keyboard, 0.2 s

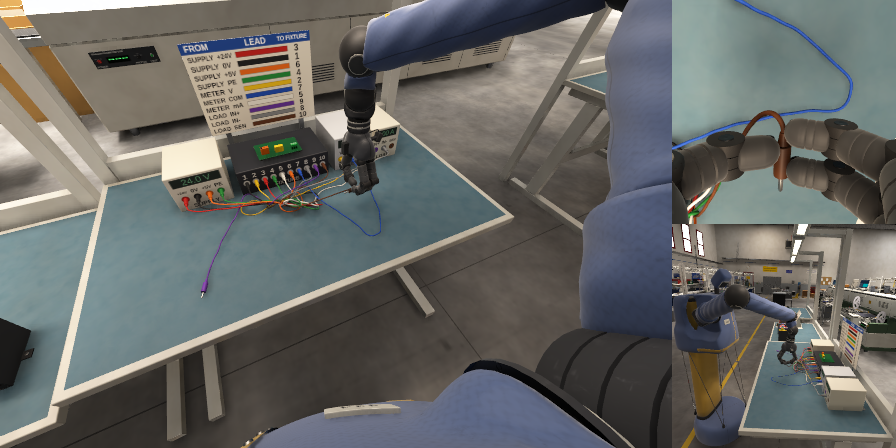R 60 517 609, 1 99 -14, 53 -12 -84, 3, tips 0 -15 159, 15 10 160, -15 13 160. Base. Head -15 48. Camera 640, 0 75 67, 100 0 0

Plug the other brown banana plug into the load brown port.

> d32 w35 k1 e15 x3
